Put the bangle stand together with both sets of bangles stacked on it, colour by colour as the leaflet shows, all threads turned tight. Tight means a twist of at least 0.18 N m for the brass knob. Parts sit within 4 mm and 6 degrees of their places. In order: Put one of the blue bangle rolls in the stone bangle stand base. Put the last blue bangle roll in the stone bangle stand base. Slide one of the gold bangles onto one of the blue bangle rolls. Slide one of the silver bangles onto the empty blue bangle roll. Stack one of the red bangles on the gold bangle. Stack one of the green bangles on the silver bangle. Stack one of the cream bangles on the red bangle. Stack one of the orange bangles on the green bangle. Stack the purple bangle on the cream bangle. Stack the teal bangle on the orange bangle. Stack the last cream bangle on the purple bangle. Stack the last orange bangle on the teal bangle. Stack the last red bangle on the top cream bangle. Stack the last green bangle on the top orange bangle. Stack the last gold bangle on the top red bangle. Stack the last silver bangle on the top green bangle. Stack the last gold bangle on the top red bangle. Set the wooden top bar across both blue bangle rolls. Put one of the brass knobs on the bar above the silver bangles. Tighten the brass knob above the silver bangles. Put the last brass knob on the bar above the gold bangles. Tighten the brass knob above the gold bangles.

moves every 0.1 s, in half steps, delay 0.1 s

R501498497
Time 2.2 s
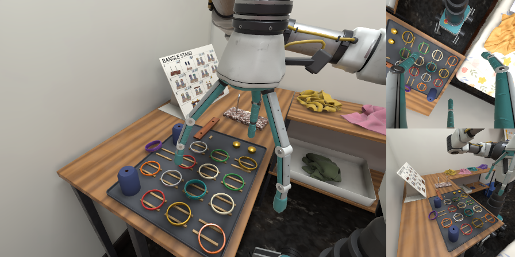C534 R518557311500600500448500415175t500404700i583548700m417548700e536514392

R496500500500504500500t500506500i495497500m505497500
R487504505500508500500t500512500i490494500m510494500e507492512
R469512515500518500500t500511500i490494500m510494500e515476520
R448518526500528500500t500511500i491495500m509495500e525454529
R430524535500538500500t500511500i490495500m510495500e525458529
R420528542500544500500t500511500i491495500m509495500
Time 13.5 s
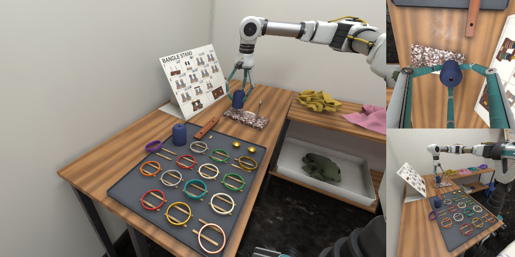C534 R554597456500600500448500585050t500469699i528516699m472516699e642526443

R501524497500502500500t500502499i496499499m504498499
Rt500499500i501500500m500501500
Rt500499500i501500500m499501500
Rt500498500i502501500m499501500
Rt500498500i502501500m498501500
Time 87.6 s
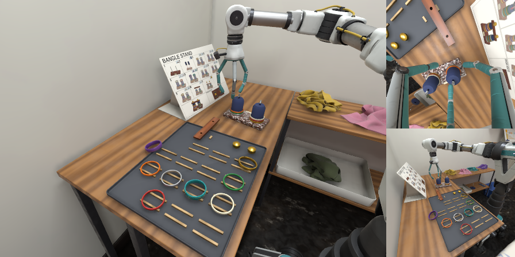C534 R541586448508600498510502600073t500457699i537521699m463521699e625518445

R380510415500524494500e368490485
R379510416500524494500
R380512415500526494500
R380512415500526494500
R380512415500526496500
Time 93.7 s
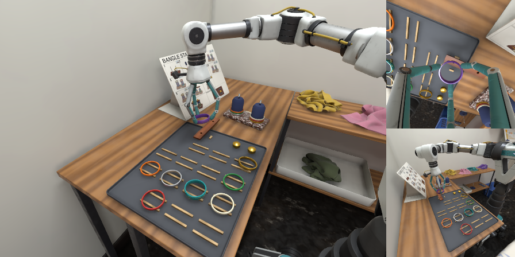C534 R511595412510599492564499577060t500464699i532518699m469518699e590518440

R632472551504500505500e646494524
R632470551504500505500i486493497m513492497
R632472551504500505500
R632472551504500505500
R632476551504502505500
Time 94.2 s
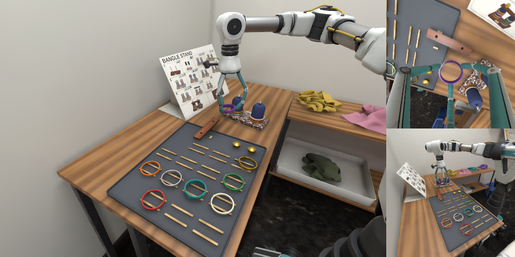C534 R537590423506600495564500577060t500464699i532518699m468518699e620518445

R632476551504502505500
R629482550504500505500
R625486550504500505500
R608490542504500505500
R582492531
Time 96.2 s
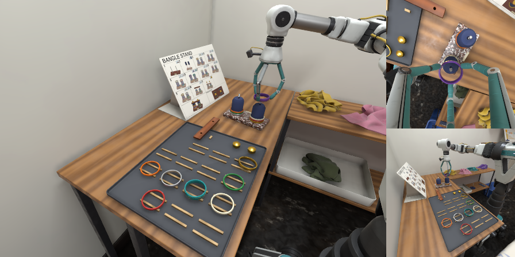C534 R574586439500600500565500576060t500464699i532518699m469518699e662525436

hold
R501508497502500504500
R503522497505500507500
R506550498506500510500
R507574495507500512500
R505592496
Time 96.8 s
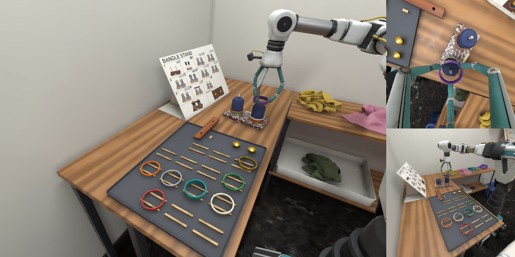C534 R574590439496600502565501576060t500464699i532518699m469518699e664525435

R503594497
R501576497
R501554497t500507499i490494498m510495498
R501528497t500502500i497498500m503498500
R501512497501502502500t500499500i501500500m499500500
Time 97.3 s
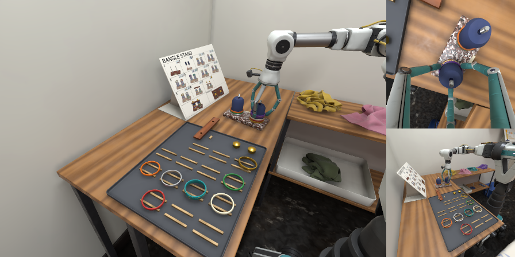C534 R574606439493600503565502576060t500464699i532518699m468518699e668527433

Rt500499500i501501500m499501500
Rt500498500i501501500m499501500
Rt500498500i502501500m498501500
Rt500495500i503502500m496502500
Ri503502500
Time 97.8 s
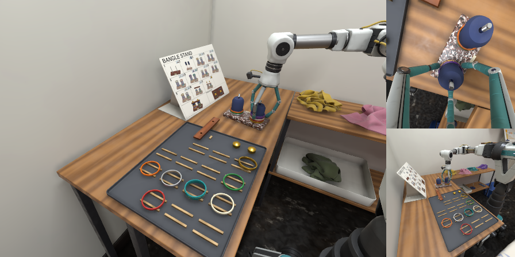C534 R574608439493600504565502576066t500461699i535520699m466520699e668527433

hold
R499488498
R501474497
R500444496
R500412496
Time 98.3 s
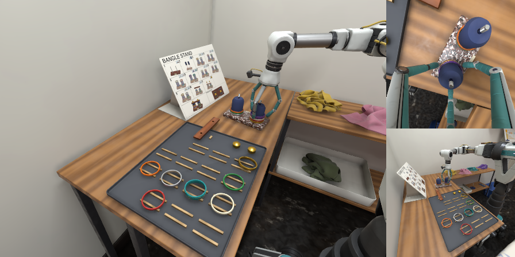C534 R574606440493600504565502576072t500457699i537521699m463521699e668527433

R492390486
R480390472499502498500
R462414444
R440448417498504496500e428480536
R424480395498504496500e407474541
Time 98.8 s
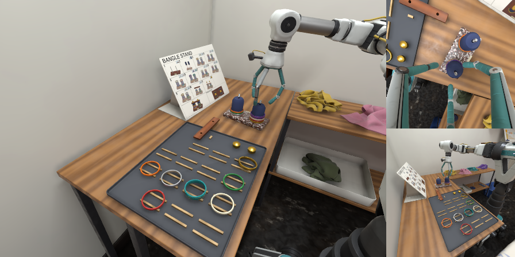C534 R571587435493600504566502575072t500457699i537521699m463521699e665526434

R414498382498506496500e390466543
R413506378
R412508376499506498500
R412508376497506499500
R411510374497506499500
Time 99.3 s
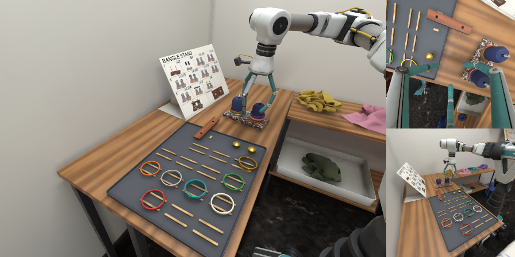C534 R554587412495600503569501573072t500457699i537521699m463521699e642519443

R412510376497506499500
R412512376497506499500e342482494
R412510376497506499500e341480482
R412512376e346482473
R412510376497504499500e345488460
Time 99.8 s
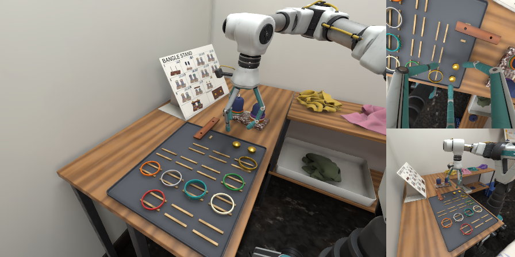C534 R536590388497600502572500570072t500457699i537521699m463521699e608514443

R412512376497506499500e347494449
R412512376497506499500e352500440
R412510376497506499500e359500431
R412510376
R412510376498506501500
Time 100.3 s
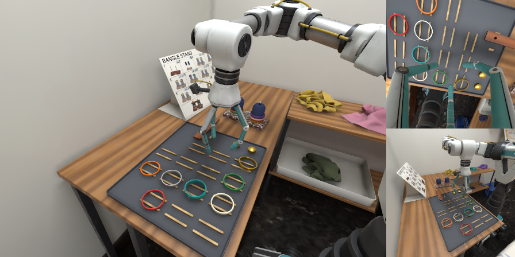C534 R518592363499600501574500567072t500457699i537521699m463521699e576512433

R417522383498506501500
R427542398
R446556423500504500500
R470560454
R486544478
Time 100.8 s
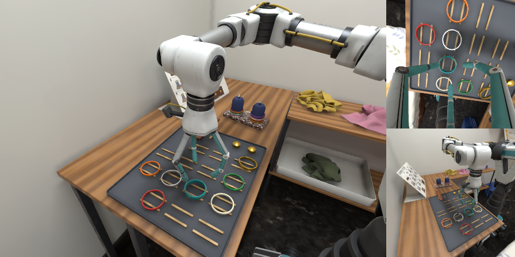C534 R503600343500600501577499564072t500457699i537521699m463521699e553515416

R497526493
hold
R501502497
hold
hold
R501508497
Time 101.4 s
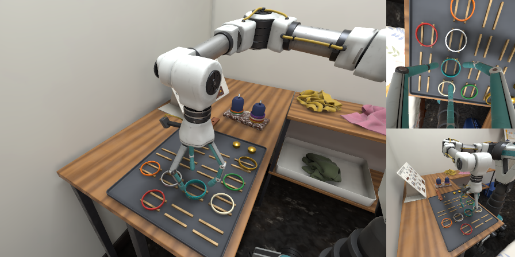C534 R502604342500600501577500564072t500457699i537521699m463521699e551519414

R501518497
R501538497
R499552498
R499554498
R501542497t500502500i497499500m502499500e501520502
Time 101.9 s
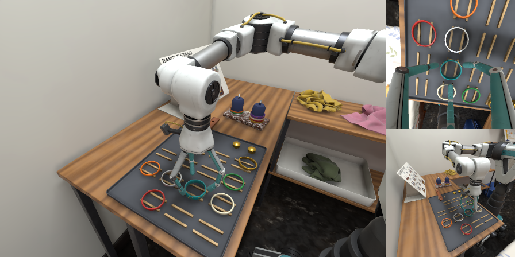C534 R502610342500600500577500564072t500457699i537521699m463521699e550521414

R501528497t500508500i493496500m507496500e500512500
R501514497t500512500i490494500m510494500
Rt500503500i495497499m505497499
Rt500505499i491495498m508495498
Rt500509498i486492497m513492497
hold
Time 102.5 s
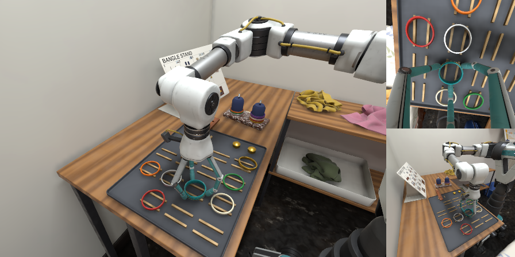C534 R502615342500600501577500564060t500464699i532518699m468518699e550524414

hold
R501486497
R503470503
R512446523
R524430548
R538434582
R550448605
